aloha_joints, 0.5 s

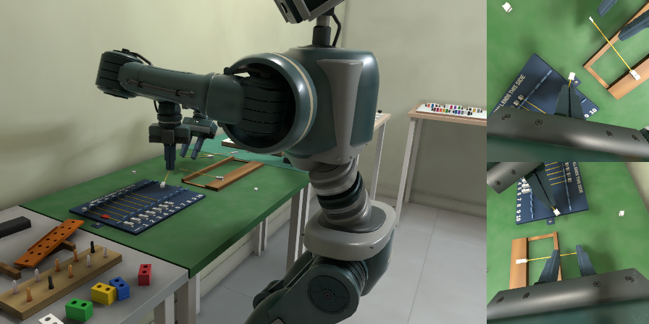R joints 64 48 -70 92 -75 68 -58, 484 -137 68, -3 62 -78, 100 5 -1, 31. L joints 97 9 -107 85 98 -75 14, 457 -14 68, 0 0 -100, -87 -50 0, 1. Torso joints 349. Base. Camera -275 868 446, 46 -83 -30, -87 -49 4
[1.687, 0.155, -1.876, 1.482, 1.717, -1.302, 0.237, 0.01, 1.112, 0.840, -1.216, 1.607, -1.312, 1.193, -1.010, 0.29, 0.349, 0.000, 0.000, 0.000]

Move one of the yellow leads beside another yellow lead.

[1.707, 0.292, -1.932, 1.528, 1.724, -1.261, 0.759, 0.00, 1.261, 0.858, -1.346, 1.556, -1.676, 1.289, -0.319, 0.36, 0.349, 0.000, 0.000, 0.000]
